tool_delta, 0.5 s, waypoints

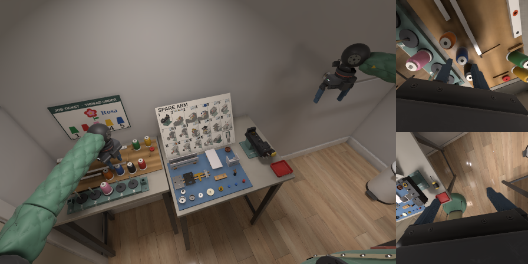R 613 533 716, 0 100 0, 99 0 13, 110. L -406 771 521, 0 100 0, 44 0 90, 44. Base. Camera 1722, 0 73 69, 100 0 0

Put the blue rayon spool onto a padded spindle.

R500500500 L502500547500500500500 B500500500
